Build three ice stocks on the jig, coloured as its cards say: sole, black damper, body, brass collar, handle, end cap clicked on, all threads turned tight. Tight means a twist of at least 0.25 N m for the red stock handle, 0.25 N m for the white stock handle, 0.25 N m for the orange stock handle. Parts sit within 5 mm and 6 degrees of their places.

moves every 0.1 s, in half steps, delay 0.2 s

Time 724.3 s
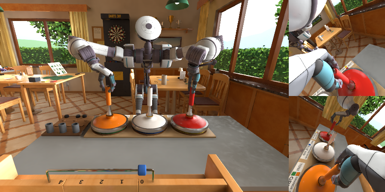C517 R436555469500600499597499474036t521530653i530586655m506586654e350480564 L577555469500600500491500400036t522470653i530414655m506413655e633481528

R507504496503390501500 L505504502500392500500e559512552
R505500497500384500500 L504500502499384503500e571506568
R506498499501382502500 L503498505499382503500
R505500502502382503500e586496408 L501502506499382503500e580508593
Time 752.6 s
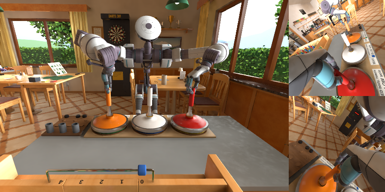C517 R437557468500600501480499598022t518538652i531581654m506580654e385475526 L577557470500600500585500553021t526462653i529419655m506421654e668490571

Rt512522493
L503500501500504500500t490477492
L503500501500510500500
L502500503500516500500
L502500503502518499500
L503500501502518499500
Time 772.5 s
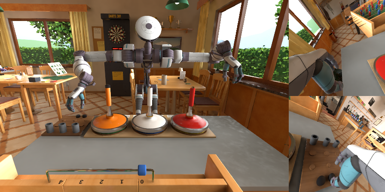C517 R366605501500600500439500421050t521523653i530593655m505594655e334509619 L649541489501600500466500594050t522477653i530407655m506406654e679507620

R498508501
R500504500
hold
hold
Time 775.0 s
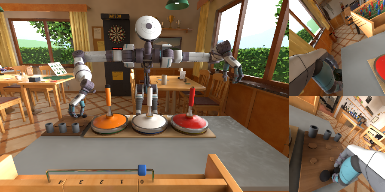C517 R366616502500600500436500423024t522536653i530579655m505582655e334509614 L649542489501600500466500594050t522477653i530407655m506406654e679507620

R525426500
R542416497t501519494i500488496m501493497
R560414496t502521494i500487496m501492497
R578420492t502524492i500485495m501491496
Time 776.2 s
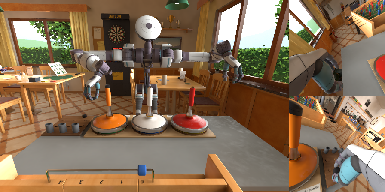C517 R406577499500600500438500422024t522536653i530579655m506582655e337503592 L649542489501600500466500594050t522477653i530407655m506406654e679507620

R603454492502488499500t502523493i499485495e533470403
R603456492500488500500t502521494i499487496e541468401
R603456492500490500500t502523493i500485495e547466400
R604454489500488500500t502525492e554464400
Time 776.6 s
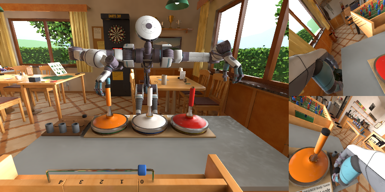C517 R427568498500600500444500417024t522536653i530579655m505582655e343497573 L649542489501600500466500594050t522477653i530407655m506406654e679508620

R603454487502488499500t502522493i499486495e560458404
R601454484502488499500t502523493
R601454479502490499500t502524492i499486495m501490496
R599450472500488500500 L500496500498500501500
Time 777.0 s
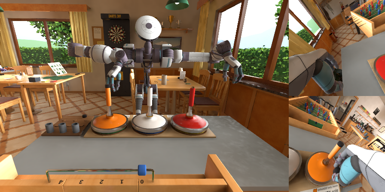C517 R448559496499600500451500413023t522537653i530578654m505582655e355489553 L649542489501600500466500594050t522477653i530407655m506406654e679508620

R599454467500488500500
R596456462499488498500e575462430
R595456457499490498500e575464434
R591458450499490498500e575466441
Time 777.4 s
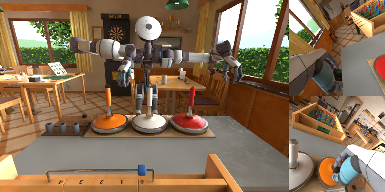C517 R468549490499600500458500409023t522537653i531578654m505582655e370482537 L649542489501600500466500594050t522477653i530407655m506406654e679508621

R588464448502488499500e573474447
R581466447500488500500
R572474452499488498500
R557492463499488498500
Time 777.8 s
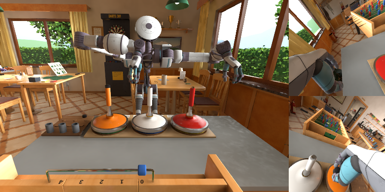C517 R487541480499600501465501406023t522537653i531578654m505582655e386475525 L649542489501600500466500594050t522477653i530407655m506406654e679507621

R540504473499490498500
R522512485497492499500
R508512493497494499500
R502508499
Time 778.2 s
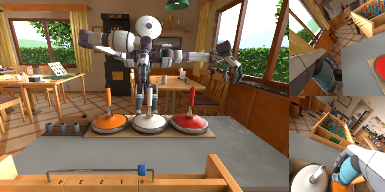C517 R498540473499600501472501404023t522537653i531578654m505582655e393476520 L649542489501600500466500594050t522477653i530407655m506406654e679507621

hold
hold
hold
hold
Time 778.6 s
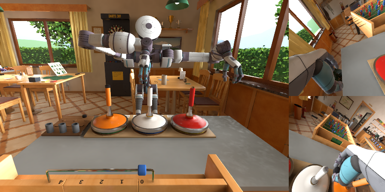C517 R498541472500600500474500403023t522537653i531578654m505582655e393476520 L649542489500600500466500594050t522477653i530407655m506406654e679507621

R510502497
R522504494
R536506491
R544508489
R540510489
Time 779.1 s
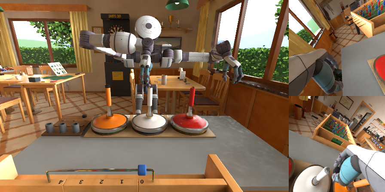C517 R502542471500600500474500403023t522537653i531578654m505582655e396477518 L649542489501600500466500594050t522477653i530407655m506406654e679507621

R529512495e527496487
R514510497e510498494
R504510500
R498510501
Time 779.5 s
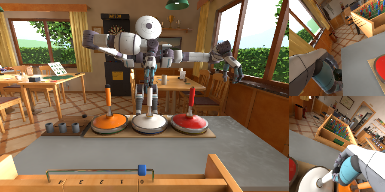C517 R509544469499600500474500403023t522537653i531578654m505582655e403477515 L649542489500600500466500594050t522477653i530407655m506406654e679508621

R498510501
R500510500
R500510500
hold
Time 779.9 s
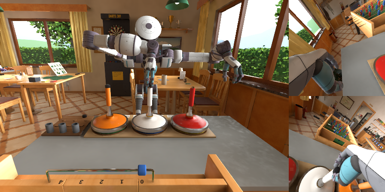C517 R508546469500600500474500403023t522537653i531578654m505582655e403478514 L649542489500600500466500594050t522477653i530407655m506406654e679508621

Rm502489496
hold
hold
R500502500t501512497i499493498m500494498
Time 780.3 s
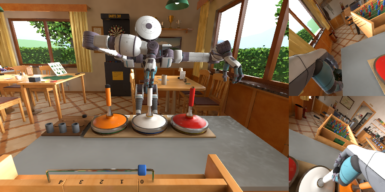C517 R508547469500600500474500403023t522537653i531578654m506582655e403478514 L649542489500600500466500594050t522477653i530407655m506406654e679508621

R500504500t500501500i499500500m499500500
Rt500499500i500501500
R500500500m500501500
R500496500i500500499
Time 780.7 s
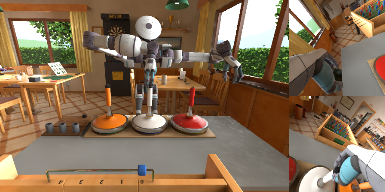C517 R508547469500600500474500403026t522535653i531580654m505583655e403479514 L649542489500600500466500594050t522477653i530407655m506406654e679508621

R500494500t500499500i500501500m501501500
R500490500t500495499i500505500m501505499
R500484500t500503499i499501500m501498499
R498472501t500512498i499495499m501494499
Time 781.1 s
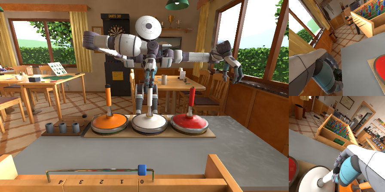C517 R508546469500600500474500403030t522533653i531582654m505585655e402478514 L649542489500600500466500594050t522477653i530407655m506406654e679508621

R497466499t501519496i499489497m500491498
R497476499t500497501i500501501m500500501
Rt499494502i500502502m500499501
Rt499495503i500501502m500497501
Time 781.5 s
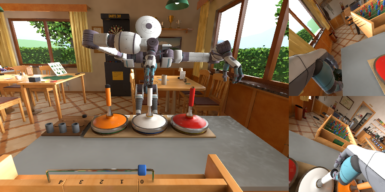C517 R508541469500600500474500403012t522545651i530576653m506579654e402476515 L649542489500600500466500594050t522477653i530407655m506406654e679508621

R500504500i500496500m500495500
Rt500504500i500494500m500495500
R500504500t500505499i500497499m500498499
R500502500t501514496i500492497m500496498
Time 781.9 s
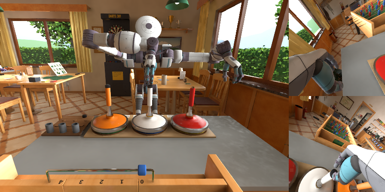C517 R508541469500600500474500403015t521540653i530575655m506576655e402476515 L649542489500600500466500594050t522477653i530407655m506406654e679508621

R500504500t500502500i500499500m500498500
R500508500t500502499i500498500m500499500
R500512500t501508497i500494498m500497499
R500516500t500496501i500502501m500501501
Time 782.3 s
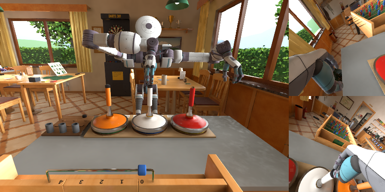C517 R508542469500600500474500403005t522547652i530571654m506573654e402476515 L649542489500600500466500594050t522477653i530407655m506406654e679508621

R500518500t500500501i500501500m500499500
R500522500t500505499i500497499m500499500
R501526502t501509497i500494498m500499500
R501528502t500504499i500499500m500500502
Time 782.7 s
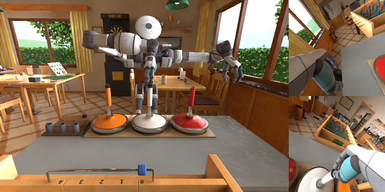C517 R508544469500600499474499403002t522548652i530569653m506570652e402477515 L649541489500600500466501594050t522477653i530407655m506406654e679508621

R501530502t500501500i500501501m500501502
hold
hold
R500520500504498500500t500498500i500504501m500503502
R500508500t500488501i500512501m500511502
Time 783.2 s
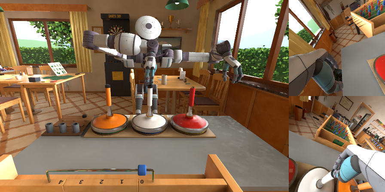C517 R508544469499600498474498403000t522549652i530568653m506571652e402478515 L649541489500600500466501594050t522477653i530407655m506406654e679508621

R500494500t500479502i500516502m500518503
R501478502t500477501i500519501m500516503
R498466501499502498500i500514500m500514501e499476507
R498462504500504500500m500507500
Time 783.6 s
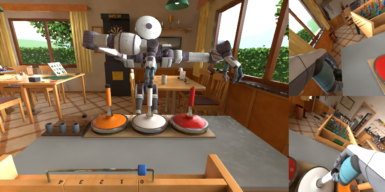C517 R508542469499600500475500403036t522530653i530585655m506586654e402477515 L649542489500600500466500594050t522477653i530407655m506406654e679508621

R489454509500506500500
R479448516500506500500
R453462531500508500500
R430484547500508500500
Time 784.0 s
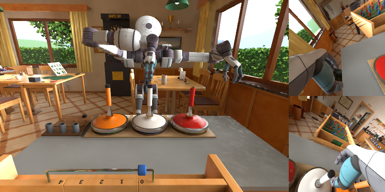C517 R506533471500600500471500404050t521523653i530593654m506593655e400471517 L649542489500600500466500594050t522477653i530407655m506406654e679507621

R415516557502508499500
R413538558502508499500
R413556554503508501500e424530545
R415560548501508502500e426530549
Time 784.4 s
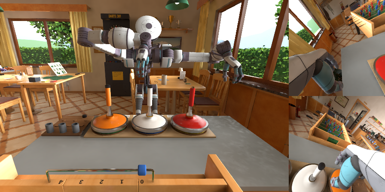C517 R490534482501600499466500406050t521523653i530593654m506593655e386473526 L649541489500600500466501594050t522477653i530407655m506406654e679507621

R412560543501508502500e425534554
R409560538501508502500e425538559
R405560531501508502500e420542566
R403560527501508502500e423548571
